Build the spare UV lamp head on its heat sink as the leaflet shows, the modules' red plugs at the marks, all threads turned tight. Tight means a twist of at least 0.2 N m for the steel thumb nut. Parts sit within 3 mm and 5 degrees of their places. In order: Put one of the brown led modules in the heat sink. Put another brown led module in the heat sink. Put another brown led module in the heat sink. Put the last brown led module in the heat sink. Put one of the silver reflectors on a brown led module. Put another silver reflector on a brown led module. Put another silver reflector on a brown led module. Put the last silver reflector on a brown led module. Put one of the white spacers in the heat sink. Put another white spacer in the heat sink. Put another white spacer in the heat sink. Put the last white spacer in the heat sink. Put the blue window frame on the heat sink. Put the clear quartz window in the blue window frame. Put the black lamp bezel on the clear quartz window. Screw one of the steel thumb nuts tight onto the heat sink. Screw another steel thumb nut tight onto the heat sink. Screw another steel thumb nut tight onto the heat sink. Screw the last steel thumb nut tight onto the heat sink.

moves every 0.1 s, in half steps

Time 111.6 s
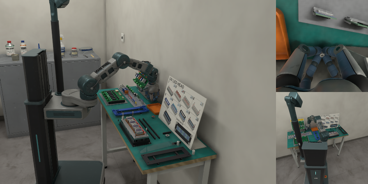C521 R530695721508595530518469593010t500486657i514500658m500515657r485500657e471605664

R500452498500502500500m500496498
R500424496498504502500
R494406487497514506500e482464486
R488400471497530508500e475462477
R482414452496542513500
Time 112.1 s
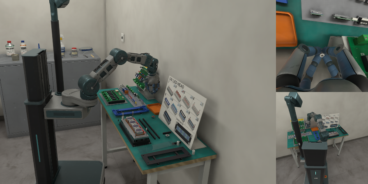C521 R529676718508596528530471591010t500486657i513500657m500515657r485500657e467597661

R476436434494552515500
R471462425492558517500
R468480419492564515500
R470492419492568515500
R470498423492570513500
